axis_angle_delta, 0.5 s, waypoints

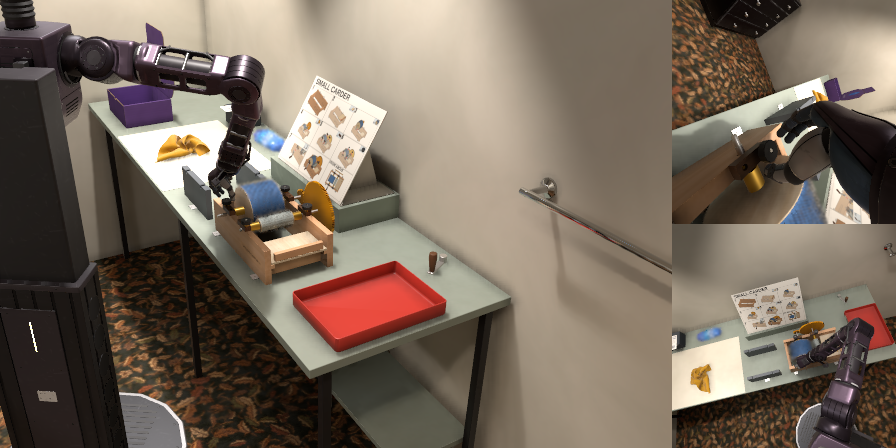R 301 -360 146, 28 -20 -94, 59 81 1, 37, tips 13 15 105, 20 64 105, 5 64 105, -8 34 56, -18 33 50. Base. Camera -1387 -793 963, 88 7 -47, 8 -100 1

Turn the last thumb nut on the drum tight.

position: 0.0 0.1 0.0; rotation: -0.01 0.00 1.00 35.2; thumb: 0.0 0.0 0.0; index: 0.0 0.1 0.0; little: 0.0 0.0 0.0
base: 0.0 0.0 0.0
